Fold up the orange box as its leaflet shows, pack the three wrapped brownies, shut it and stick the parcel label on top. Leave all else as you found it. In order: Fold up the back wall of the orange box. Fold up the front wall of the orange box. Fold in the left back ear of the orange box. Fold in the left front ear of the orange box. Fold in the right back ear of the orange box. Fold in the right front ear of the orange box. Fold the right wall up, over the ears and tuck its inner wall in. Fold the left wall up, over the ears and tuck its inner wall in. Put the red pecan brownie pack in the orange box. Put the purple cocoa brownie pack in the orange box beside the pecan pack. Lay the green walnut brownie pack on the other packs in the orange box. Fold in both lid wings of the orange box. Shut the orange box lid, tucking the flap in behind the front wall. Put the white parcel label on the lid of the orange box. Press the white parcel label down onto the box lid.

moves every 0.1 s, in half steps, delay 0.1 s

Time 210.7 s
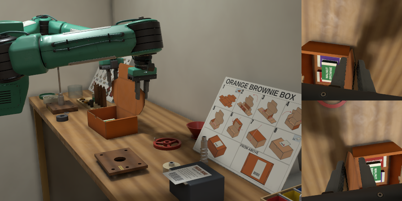C514 R487585609493600506416498446022e493516513 L450586673503600491589502546015e361514706

R499498498500500500496 L499498498500500500496
hold
R498498497500500500496 L498496497500500500497
hold
R498498497500500500496 L498498497502500499497
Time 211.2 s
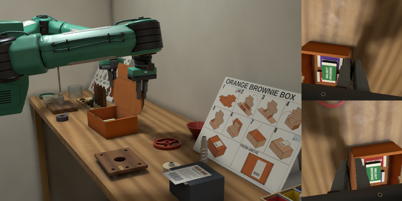C514 R487585609493600506416498446014e493516513 L449586673502600491589502546006e361514706

L499498498
R499498498500500500497
hold
R499500498500500500497
hold
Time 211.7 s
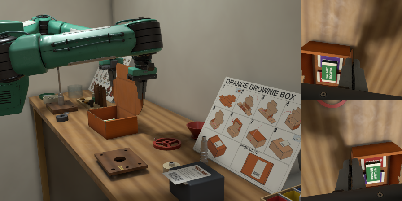C514 R487585609493600506416498446003e493516514 L449586673503600491589502546002e361514706

hold
R495498496500510500500 L497498495500490500500
R490498492500522500500 L491498494500478500500e502496499
R484498491500536500506 L488498489502464499500e497492499
R479498490499546498500 L483498485502452499500e491494501
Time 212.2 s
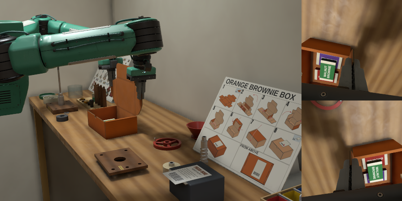C514 R485585608495600507409498459002e493515513 L448586672504600492581502559002e359513706

R477498491499554498500 L482498481502444499500e491494501
R474498494500560500500e497480502 L483498478502440499500e493492500
R471498496502564499500 L483500475501438497500e499494498
R470498499501564497500 L485500471502436496500e497490499
R470498501502564499500 L488500472502436496500
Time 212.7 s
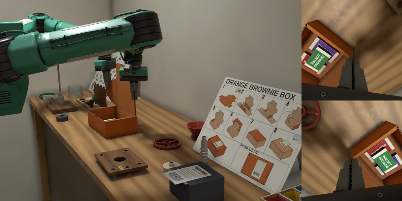C514 R479585607501600509400500506003e492511512 L444586668508600496544500590002e357511706

R471500503502564499500 L491500470502436496500
R470500506503564498500 L493500468501436494500
R471500507503564498500 L495502467500436493500
R472500509504562499500 L499502470500436493500
R475500512506562498500 L501502470502436492500e526492492
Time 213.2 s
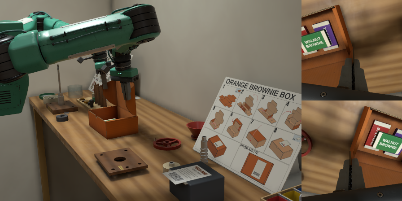C514 R471586609511599509423502564003e490506518 L442587660513599504482499598002e359510705

R477502513506560498500 L503502472502440492500e526490492
R481502511506554498500 L502502474500446490500e524496493
R481504503512536492500 L497508481504464485500e511502498
R480510492515516480500 L485514486512484475500e494506502
R477516484518502473500 L478520489519498468500
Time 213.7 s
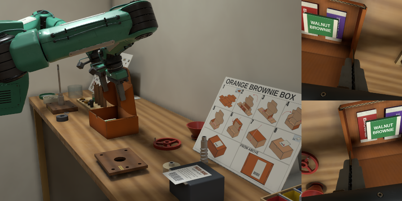C514 R467588611524596513452500588003e488503525 L442588654522597513447501585002e362508704

R476520482520498469500 L476524490522502465500
R476524482519498468500e492498524 L477526491522502465500
R480524485519498468500e492506532 L480528492524502467500
R482522488520498472500e494514531 L483526492521500471500
R485518488516498477500 L487522495516500477500
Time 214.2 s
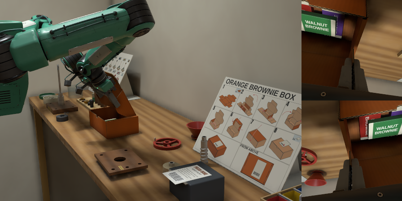C514 R462594608550582528450501587003e486503532 L437595651550582528450501586002e360516706

R492510491510500486500 L492514496512500485500
R494502495507500496500
hold
hold
R498496497501498502521
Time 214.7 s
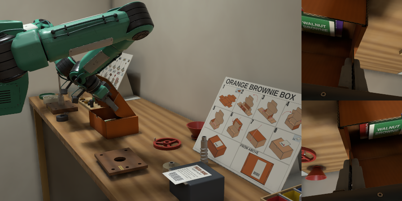C514 R461596608556577531450501587003e485505535 L436596651556577531451501587002e360519707

R498496497
hold
hold
R501498497501500502505
R493478486498498501500
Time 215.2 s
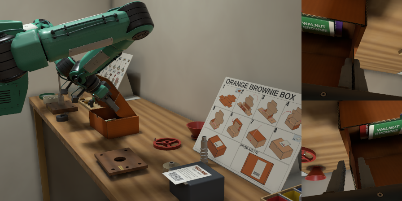C514 R461595608555577532450500586029e486505534 L436596651555577532450500587002e360519707

R481448469493492500507
R502436443483480504500e503432426
R540446417470466509510e507426372 L499500498500498500500
R552466426471452507500e508446362
R531486460483438504511e505476393
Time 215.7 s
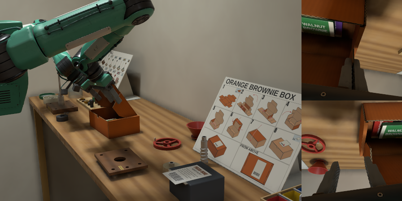C514 R465584593544585529431511572046e487491512 L436596651555577532450500586002e360520707

R510498493495430496500e507496421
R497502509502430492510e506506441
R492504513507430488500e504512449
R492504513512430485511e507522447
R491504511516432482500e517556436
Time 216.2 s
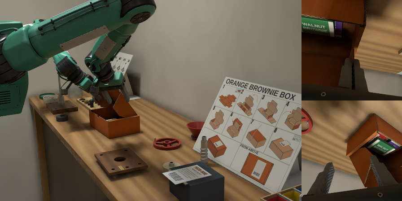C514 R466584595524582552403518517078e488492495 L436596651555577532450500586002e360520706

R491504511517434479510e522582425
R492502510521436474500e516594427
R493502512524440472512e509594431
R492502513526442468500e503596440
R492504517530446465500e499592452
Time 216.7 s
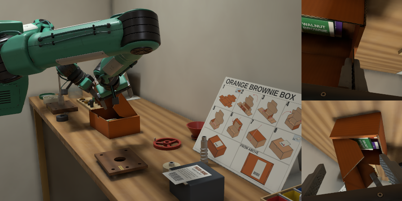C514 R463585599505566575415542469100e491515477 L436596651555577532450500586002e360519706

R493524543524460472500e506598498
R493552579513478484492e514608556
R492562592505492494500e515592582
R492552578502498499473e505580572
R494530545
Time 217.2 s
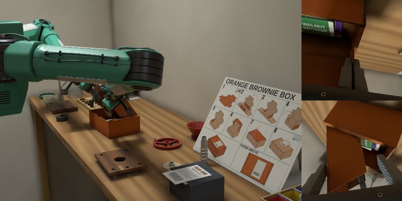C514 R463596616498557582430558459071e493539487 L436597651555577532449500586003e360520706

R493518514 L499496496500500500506
hold
hold
R492514506495498503497
hold
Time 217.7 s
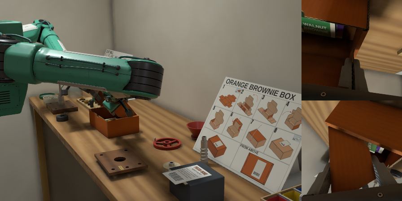C514 R463596617499555583430559460067e493542488 L436597651555577533448500586002e360520707

hold
R492514503
hold
hold
L499496496501502502521
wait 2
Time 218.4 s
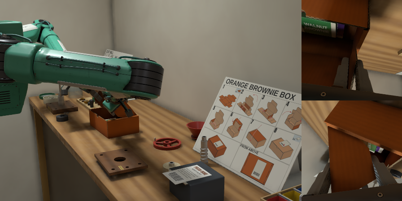C514 R463597618499555583430559460068e493543488 L436597651555577532449500586023e360520706

hold
L495494503501502504506
L480480516500508517500
L464470536499516534506
L459478571498526547500e412448509
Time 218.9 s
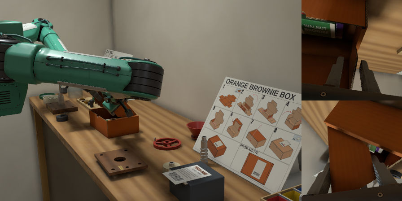C514 R463597618499555583431560460068e493543488 L433594653550581530453496588035e354515707

L462490591499538552505e408466507
L463490585503546547500e421492505
L465480562505554543500e448496502
L474466532506560537504
L485462510505556528509
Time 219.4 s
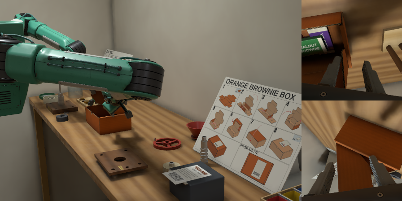C514 R462598619498557582429557459064e493542489 L425590671524596516496485599045e336510708

L494478502503532515500
hold
hold
hold
R498478465 L496490498500500500495
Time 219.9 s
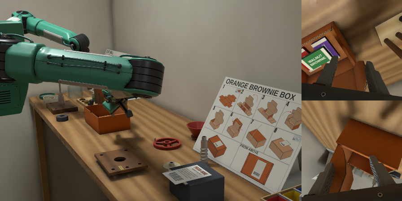C514 R462598618498557582429557458064e493542489 L424586672518598513517484597050e336508708

R497458435497502502497 L495482496
R497438432487514513500 L494474495
R496432452474528525494 L493470497499502498500
R499434481464538532500e505394533 L498472504
R501440504459544532496e505396562 L502474506497502499500
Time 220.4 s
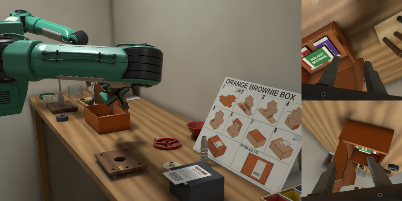C514 R462586606501567574418543463057e493524483 L423581671518598512518484597045e333508708

R500442514460550530500e501410579 L507476507496502498500
R500444514461552529496e495422581 L513478508496502498500
R498456518462556523500e491432590 L516480509496504498500
R499468527463558520497e487444603 L520484508496504498500
R497490538464560515500e483460618 L521490510496504498500
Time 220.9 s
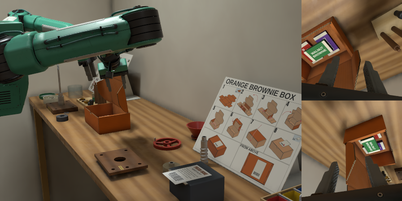C514 R463573609508588548401513493049e492507499 L426576674520598509519487597045e332507708

R497502546466558511500e477472622 L521494510494502499500
R496510541473550506500e474482607 L517494508496502498500
R497506531479538502500 L513496505
R497502514490522500500 L507496500
R498498501497508499497 L502496496500500500500
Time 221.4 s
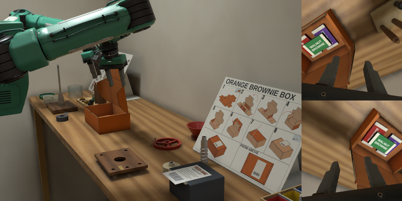C514 R462573620516597516407509536046e487499526 L431575677521598505521490597045e334506708

R501498494502500499497
hold
hold
hold
hold
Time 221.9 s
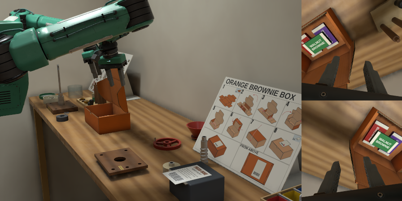C514 R462573620517597515409510539043e486499528 L432574677521598505521490597045e334506708

R494500487
R492506481501500497496 L499502496500500500496
R498530487502500496500 L504526499501500497500
R507552500501500497496 L511554505501498494496
R509558506500500500500 L512562507e521516503
